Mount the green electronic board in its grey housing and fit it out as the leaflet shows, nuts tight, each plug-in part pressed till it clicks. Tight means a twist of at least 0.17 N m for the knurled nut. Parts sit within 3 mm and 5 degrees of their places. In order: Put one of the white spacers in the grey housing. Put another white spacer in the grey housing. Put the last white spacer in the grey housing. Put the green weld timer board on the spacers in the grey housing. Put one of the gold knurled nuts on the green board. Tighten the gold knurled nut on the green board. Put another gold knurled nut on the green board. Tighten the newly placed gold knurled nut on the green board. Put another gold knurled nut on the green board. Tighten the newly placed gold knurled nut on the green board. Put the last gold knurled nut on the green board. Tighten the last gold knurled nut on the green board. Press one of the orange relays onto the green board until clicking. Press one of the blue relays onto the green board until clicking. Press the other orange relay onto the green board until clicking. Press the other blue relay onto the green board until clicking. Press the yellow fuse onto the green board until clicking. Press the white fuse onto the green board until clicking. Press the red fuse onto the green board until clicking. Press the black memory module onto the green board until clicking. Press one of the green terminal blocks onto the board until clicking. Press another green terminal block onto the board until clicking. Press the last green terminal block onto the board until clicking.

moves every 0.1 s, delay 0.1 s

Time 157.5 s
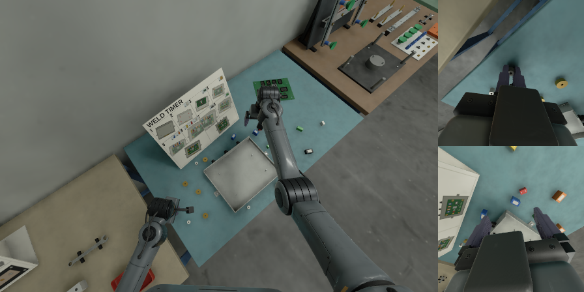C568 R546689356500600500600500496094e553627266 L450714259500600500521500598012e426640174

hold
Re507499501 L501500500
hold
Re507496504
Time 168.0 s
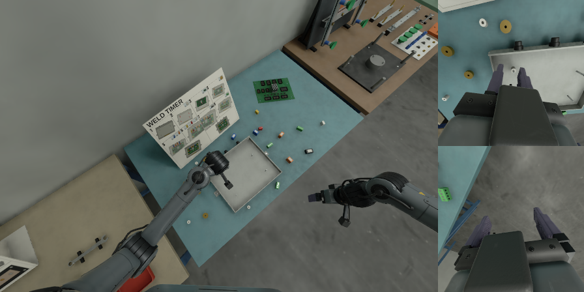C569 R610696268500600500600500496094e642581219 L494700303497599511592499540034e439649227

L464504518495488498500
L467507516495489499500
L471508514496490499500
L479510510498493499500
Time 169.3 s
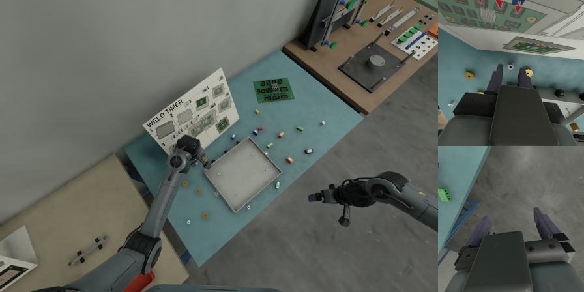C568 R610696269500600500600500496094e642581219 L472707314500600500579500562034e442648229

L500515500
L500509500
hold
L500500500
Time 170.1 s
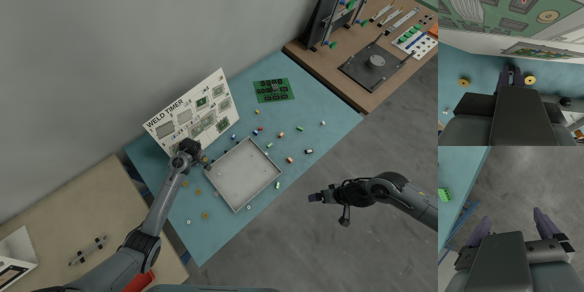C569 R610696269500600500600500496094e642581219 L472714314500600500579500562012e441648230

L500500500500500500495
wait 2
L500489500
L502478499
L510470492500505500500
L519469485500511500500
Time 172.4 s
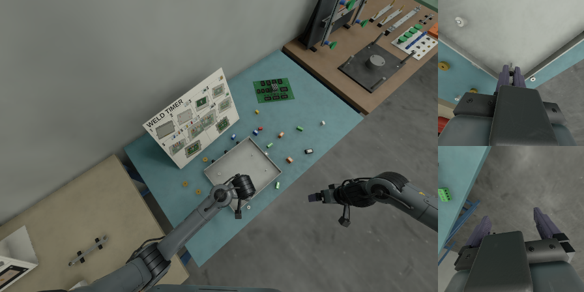C569 R610696269500600500600500496094e642581219 L520704275500600500595500468012e449649220

hold
L500501500
hold
L500502501
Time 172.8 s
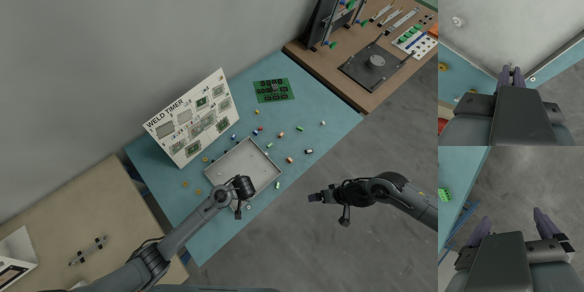C568 R610696269500600500600500496094e642581219 L520705275500600500594500467012e449649220

L500504501
L500505500
L500505499
L500504500
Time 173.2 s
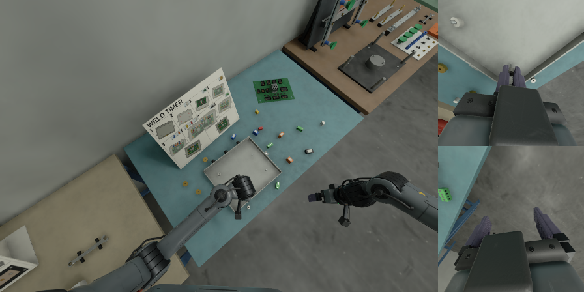C568 R610696269500600500600500496094e642581219 L520706275500600500594500467012e449649221

hold
hold
hold
L500505500
L500510500
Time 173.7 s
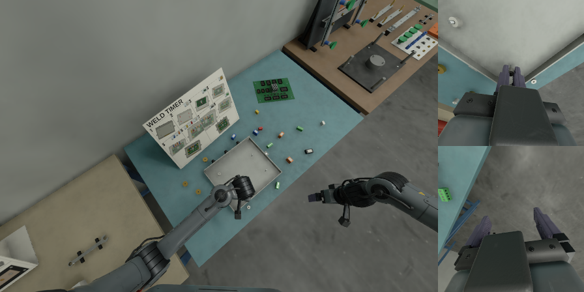C569 R610696269500600500600500496094e642581219 L520707275500600500594500467012e448649221

L500512500
L500511500
L500506500
hold
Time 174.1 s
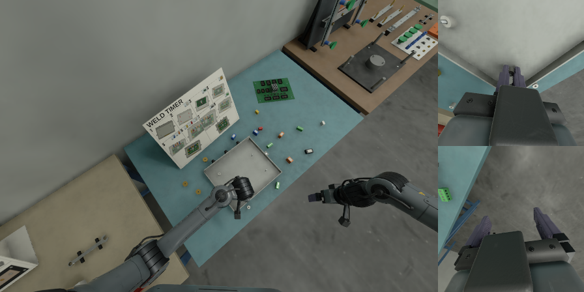C569 R610696269500600500600500496094e642581219 L520712275500600500595500467012e448649222

L500500500
hold
L500500500500500500514
L500500500500500500510
hold
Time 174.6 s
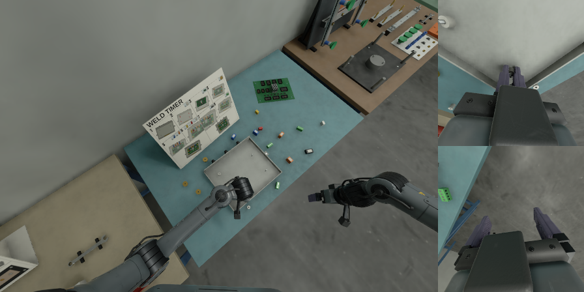C569 R610696269500600500600500496094e642581219 L520712275500600500595500467012e447649222

hold
hold
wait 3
L499490499
L498483499
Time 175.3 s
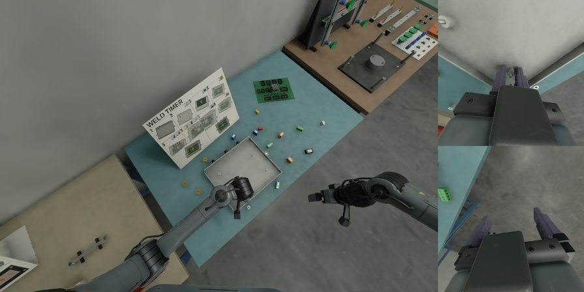C568 R610696269500600500600500496094e642581219 L520712275500600500595500467022e447649222

L499488499
hold
hold
L500500500
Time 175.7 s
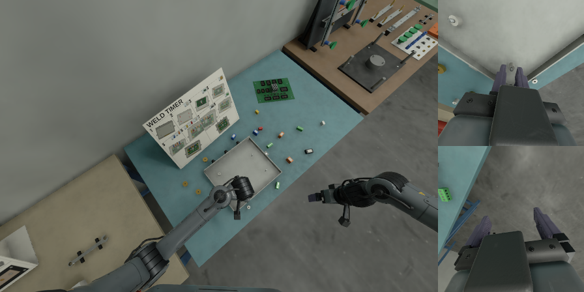C569 R610696269500600500600500496094e642581219 L519707275500600500594500467022e448649221

R495500499500499500460 L494492495
R486500499500496500460 L483477487e484502482
R473500497500493500460 L472473478
R460501496500490500500 L463480472
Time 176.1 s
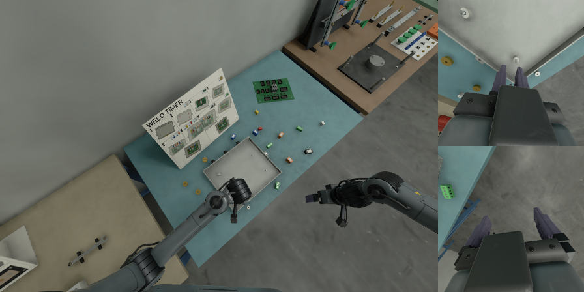C568 R606696268500600500600500500094e642582220 L514701271500600500595500467022e444650217

R453501495500488500500 L458489471
R450500495500487500460 L456495472
R450500494500487500467 L455499474
R450500495500487500500 L455500477
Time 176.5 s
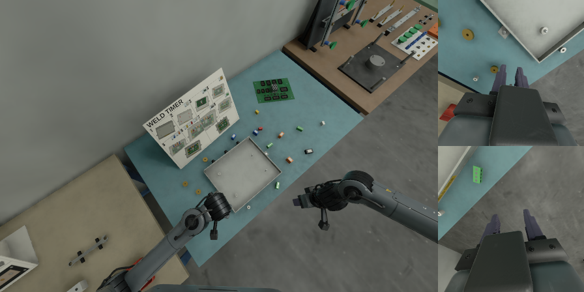C569 R585696266500600500598500518046e639590227 L496696258500600500594500467022e429649202

R450500495499487500500 L453500481
R451500495499488500500 L452500484
R451500495500488500500e473525532 L452501488
R451501495500487500500e469520537 L451501492
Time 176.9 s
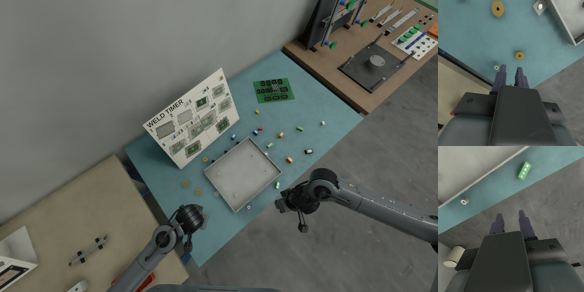C568 R563696264500600500593500537034e630602238 L475696251500600500594500467022e415643186

R453502496500487500500e465513542 L450500496
R456505496500489500500e463505544 L449500499
R461509496500490500500e463504538 L449500501
R467514497500491500500 L449500503
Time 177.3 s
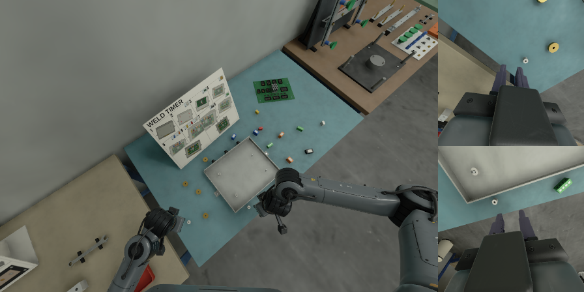C569 R543698262500600500584500554034e616607256 L452696249500600500594500467022e419634167

R476517497500493500500 L457501503
R487518498 L469501502
R494514499500499500500 L482500503
L494500503
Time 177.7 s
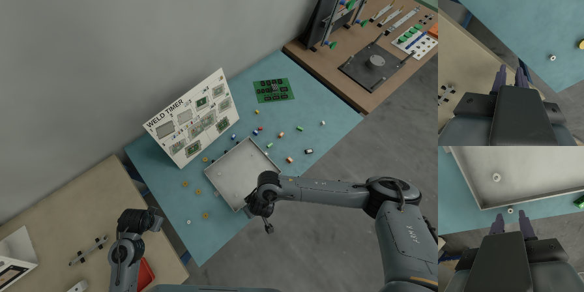C569 R534705261500600500580500560034e605613262 L435696250500600500594500467022e442632160

R500501500 L499500501
hold
hold
R500507501
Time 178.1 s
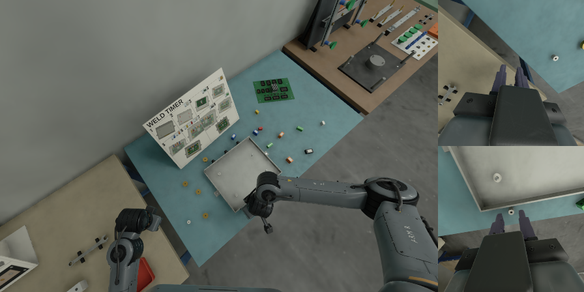C569 R533706261500600500580500560034e604613262 L434696250500600500594500467022e444632161

R500515501500500500487
R500517500
R501515500
R501509500
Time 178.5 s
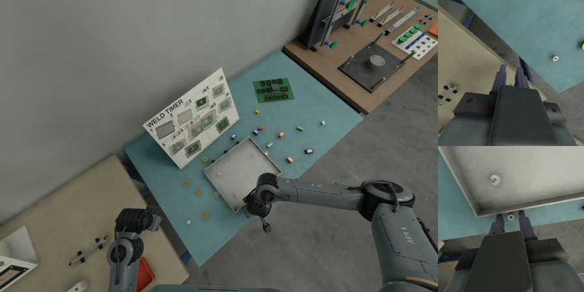C569 R534712262500600500580500560034e603615260 L434696250500600500594500467022e443632161

hold
R500500500
R500500500500500500487
hold
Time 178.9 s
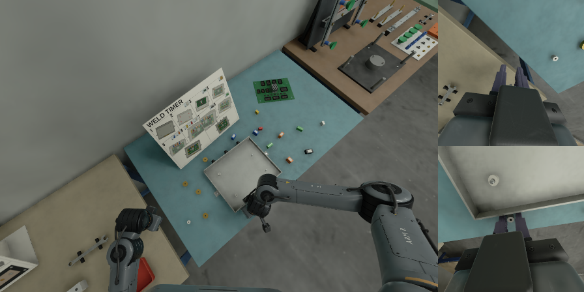C568 R534714262500600500580500560014e603616260 L435696250500600500594500467022e443632161

hold
hold
R500500500500500500495
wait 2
R500491501
R502480503500501500500
R507472513500504500500e508484508
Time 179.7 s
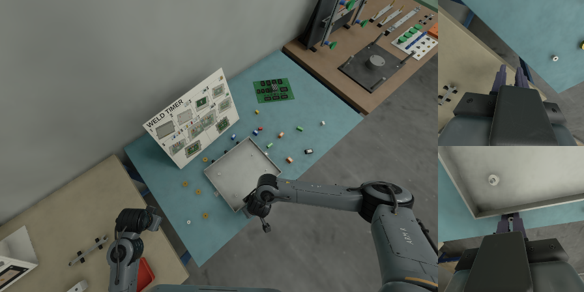C569 R534712262500600500580500560012e604616260 L434696250500600500594500467022e443632161

R513470524500508500500e511479509
R518478534500512500500
R522489540499514500500
R523496543499514500500
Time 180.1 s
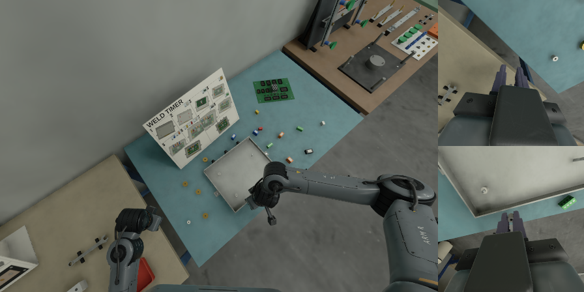C568 R539701271500600500586500551012e608608262 L435696250500600500594500467022e444632161

R523499543500514500500
R522501541501514500500
R521503537501513500500
R518505533500511500500
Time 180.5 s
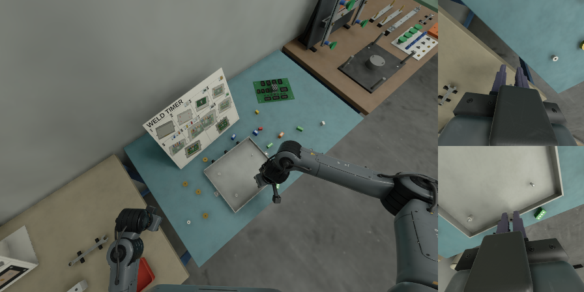C568 R549700290500600500595500531012e612604262 L435696250500600500594500467022e443632161

R515507529500510500500e497496505
R511509521501507500500
R507510513501504500500
R503507505500502500500
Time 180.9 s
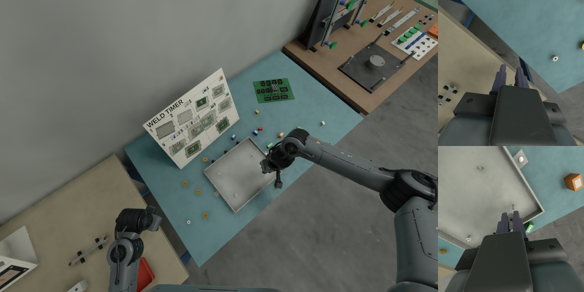C569 R557701299500600500598500517012e612601261 L436695246500600500595500468022e446630156

R501502502
hold
hold
R501502499
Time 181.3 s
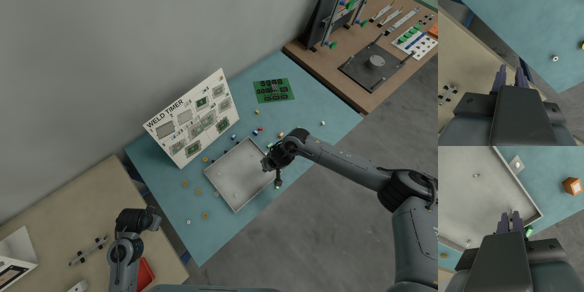C569 R558703301500600500599500516012e612602261 L436695246500600500595500468022e446630156

R501504499
R501505500
R500505500
hold
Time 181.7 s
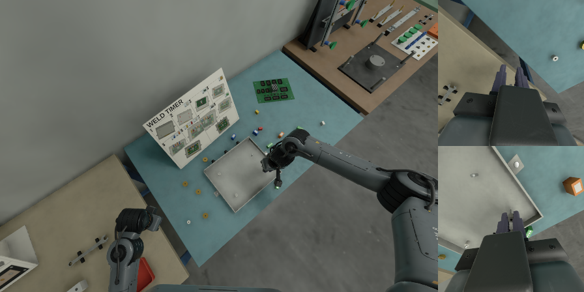C569 R558704300500600500599500516012e612602261 L436695246500600500595500468022e446630156

hold
hold
R500506500
R500512500
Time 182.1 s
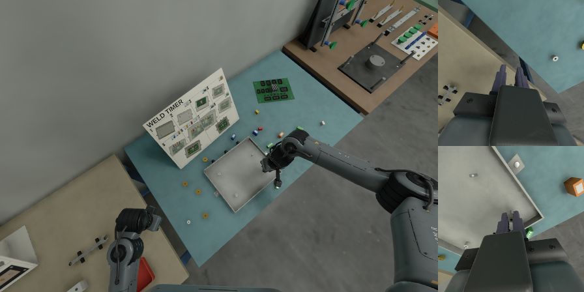C569 R558705300500600500599500516012e611603261 L436695246500600500595500468022e446630156

R500513500
R500511500
R500507500
R500502500
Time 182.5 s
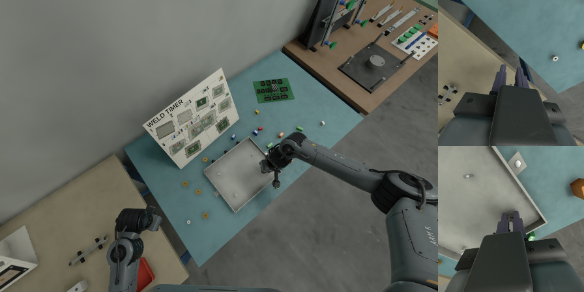C569 R558710300500600500599500516012e610605261 L436695246500600500595500468022e446630156

hold
hold
R500500500500500499515
R500500500500500499510
hold
